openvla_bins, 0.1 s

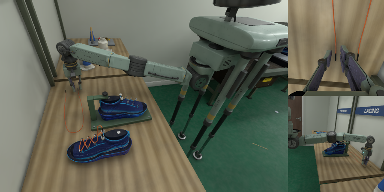R -411 -54 850, -10 77 63, -91 19 -37, 23. Base. Camera 577, 10 -77 -64

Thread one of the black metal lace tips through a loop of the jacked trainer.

128 129 129 128 128 128 49 128 128 128
